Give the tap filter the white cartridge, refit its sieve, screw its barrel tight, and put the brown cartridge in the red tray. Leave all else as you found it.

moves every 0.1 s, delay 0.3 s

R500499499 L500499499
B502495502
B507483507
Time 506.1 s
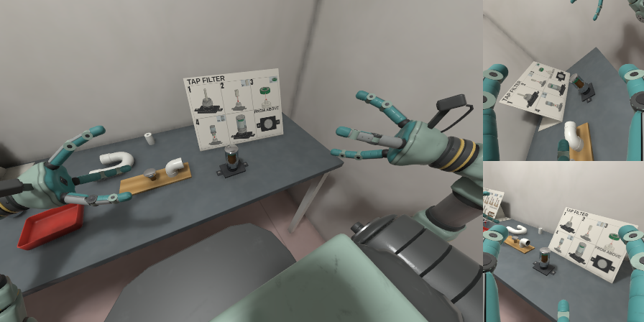C546 R560553328420507559557538573142t500418647i571541647m429541647e607618285 L430568311583507555552522418142t500582647i571459647m429459647e390617235 E473546

B513469514
B518458519
B519454520
B517459518
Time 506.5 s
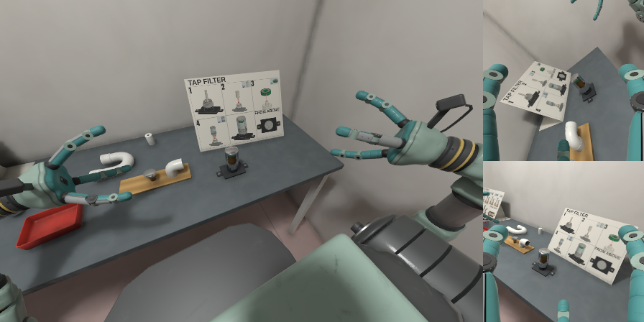C545 R560552329420507559557537573142t500418647i571541647m429541647e609618286 L430568312583506555553522418142t500582647i571459647m429459647e392617237 E473546

B512471513
hold
hold
hold
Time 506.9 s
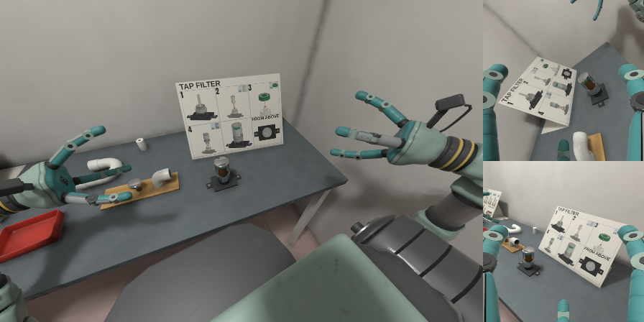C546 R559554328420507559557539573142t500418647i571541647m429541647e605618283 L429568311583508555552522418142t500582647i571459647m429459647e389617233 E473546

R500498498
L504499503
hold
hold
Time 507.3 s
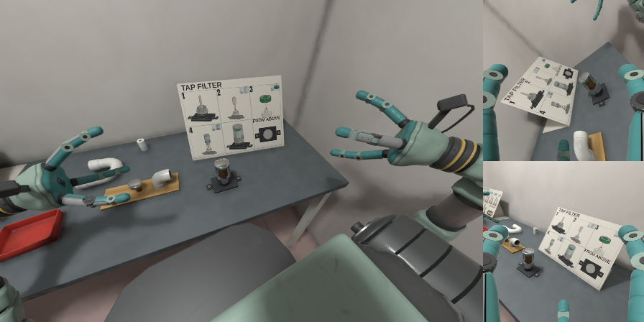C546 R560552328420507559557538573142t500418647i571541647m429541647e608618286 L430568311583507555553522418142t500582647i571459647m429459647e391617236 E473546

hold
hold
hold
hold
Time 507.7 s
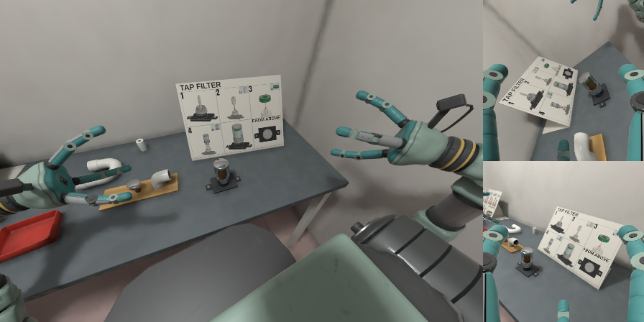C546 R560553328420507559557538573142t500418647i571541647m429541647e607618284 L430568311583507555552522418142t500582647i571459647m429459647e390617235 E473546

hold
E508499
E532496
E565491
E598487
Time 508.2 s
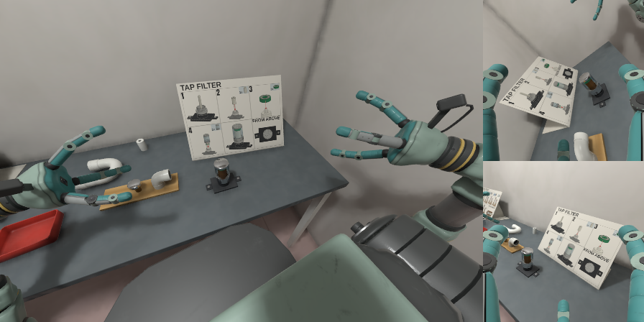C546 R560553328420507560557538572142t500418647i571541647m429541647e608618284 L430568311584507555552522417142t500582647i571459647m429459647e390617235 E473546

E618484
E622484
E607486
E575490
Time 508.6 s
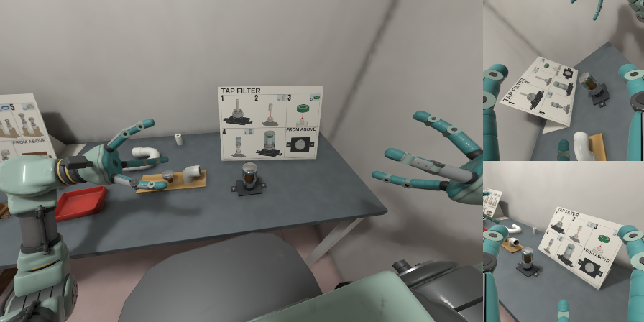C543 R594554297450507586581538544142t500418647i571541647m429541647e620619237 L468569332598507517516522404142t500582647i571459647m429459647e401618278 E496542

hold
hold
hold
hold
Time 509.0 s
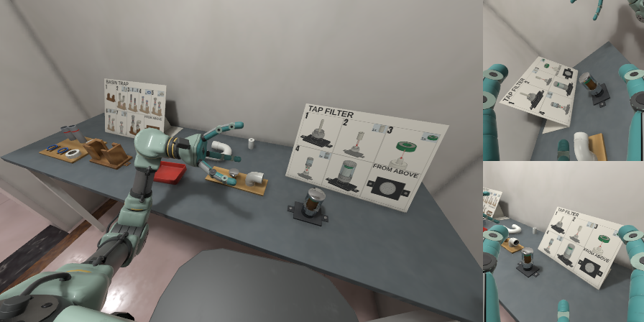C540 R610555265478507597591538517142t500418647i571541647m429541647e617620201 L500570337599507487486522404142t500582647i571459647m429459647e420619306 E514540

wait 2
R499499500498500501500t500501500i499500500m501500500 L499499499499499501500t500499500i499500500m501501500
R497498508490502509500t500509500i492496500m508496500 L500500501493497504500t500491500i492505500m508505500
R495497517479504518500t500512500i490494500m510494500 L500501502486493508500t500488500i490506500m510506500
R492496528466508529500t500511500i491494500m509494500 L501503504478489513500t500489500i490506500m510505500
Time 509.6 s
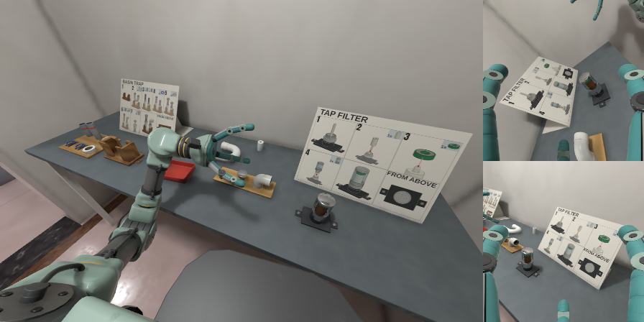C540 R610555263480507598591538516142t500418647i571541647m429541647e616620198 L502570337599507485484522404142t500582647i571459647m429459647e422619307 E515540

R490497536457514536500t500508499i491495499m509495499 L501504505472485516500t500492500i491505500m510505500
R487498540452521539500t500506500i491495500m509495500 L501505507468482517500t500494500i490505500m510505500e495487510
R485500542451527539500t500505500i491495500m509495500 L501505507467480516500t500495500i490506500m509506500e498486512
R482502542456533538500t500506500i490494500m510494500 L501505507468478515500t500495500i491506500m509506500e500486512
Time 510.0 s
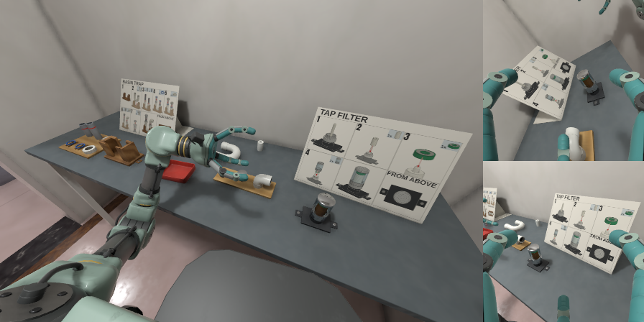C540 R609555270481533593578562494120t500432647i559534647m441534647e630602196 L503571339598516492492500400120t500568647i559466647m441466647e420617309 E515540

R479504541462538537500t500507500i490494500m510494500 L501505506469477514500t500493500i490506500m510506500e500485513
R476506540470542536500t500508500i490494500m510494500 L501504506470476512500t500492500i490506500m510506500
R473508539476545536500t500508500i490494500m510494500 L502504506471476510500t500492500i490505500m510506500
R471510537480547535500t500508500i496498500m504498500 L502504506473475509500t500492500i490506500m510506500
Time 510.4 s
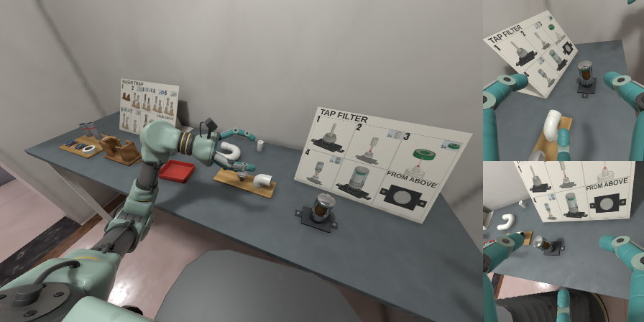C540 R603557283486569571537570439097t500440647i547527647m453527647e643562200 L504574341594533506518466408097t500561647i547473647m453473647e419612312 E515540

R468512536482549534500t500508500i496498500m504498500e490428542 L502504506474474508500t500492500i489506500m511506500
R466513534483551532500t500508500 L502504506474473508500t500492500i494503500m505503500
R463515533484552531500t500502500i494497499m506497499 L502505506475472506500t500489500i495503500m505503500e511484515
R461515531484554530500t500502500i499499500m501499500 L502504506475470506500t500488500i497502500m503502500e508478517
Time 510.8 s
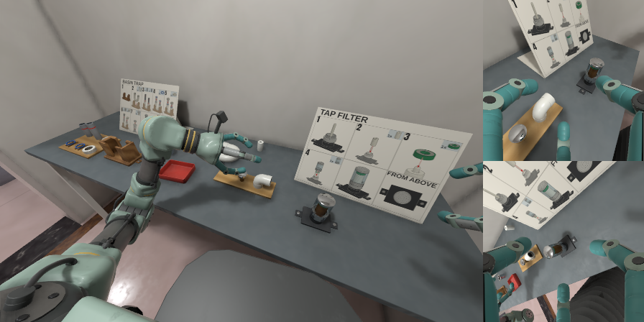C540 R595561295489582556475553419078t500449647i539523647m461523647e643534210 L504576344587546518545443431072t500551647i535480647m465480647e420607316 E515540

R460516530484557529500t500506499i493496499m507496499 L503505506476468504500t500492500i499501500m501501500e501473516
R459517529483559527500t500503500i502501500m498501500 L503504506477467504500t500494498i490506497m510506497e494464518
R458518529481561524500t500503500i502501500m498501500 L503505506478465502500t500498499i498501499m502501499e492459518
R457519529479563521500 L502505506478463502500t500491498i489506497m511506497e494456519
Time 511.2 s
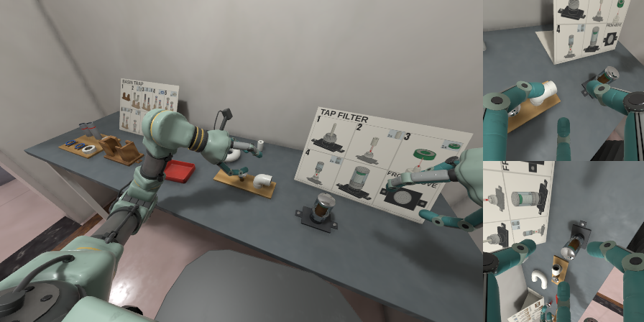C540 R583566305492589545420521444069t500454647i535521646m465521646e636516228 L505578346575559530566432467056t500538647i531482647m469483647e422601322 E515540

R458520529478563516500 L503506506480462500500t500498501i504498501m496498501e498455518
R461521527477561512500 L503505507481461499500e503453517
R469523522479555508500 L503506507483461498500e506453516
R477524516481549505500e473515557 L503505507485461498500e510453515
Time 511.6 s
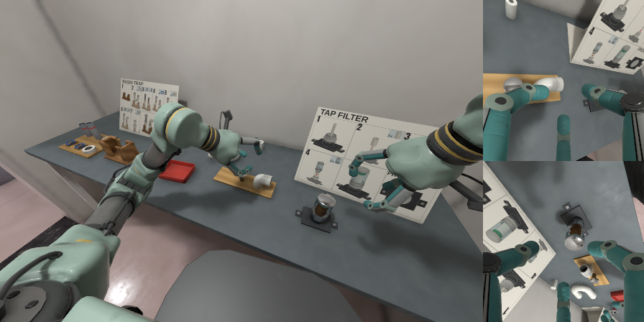C540 R569573315496597525402492517069t500457647i537521646m463521646e625505251 L506581349557570542571432518044t500532646i525486645m475486645e420587327 E515540

R486524509485540502500e488531547 L503505505488464498500e512457513
R492521504488531500500e499540538 L503503504491468497500m500499500e513462511
R497514501493520500500e502532525 L503503504494474497500e512471508
R499507500e502520513 L502502503496480498500e510478506
